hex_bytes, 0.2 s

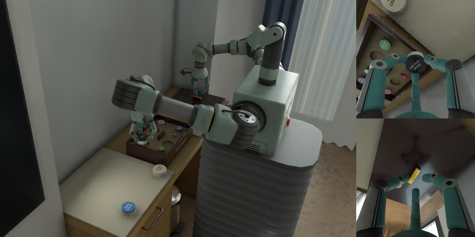R 156 914 1778, 0 100 0, 42 0 91, 32, tips 0 -24 147, 21 12 146, -20 12 147. L -109 870 1255, 0 100 0, -71 0 -70, 40, tips 0 27 146, 24 -14 146, -24 -14 146. Base. Camera 985, 3 52 85, 100 -5 0

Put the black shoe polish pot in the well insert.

800800800800800800C638008008008008008008008008006F4611825800800800D2F800800800800800800800800800800800800
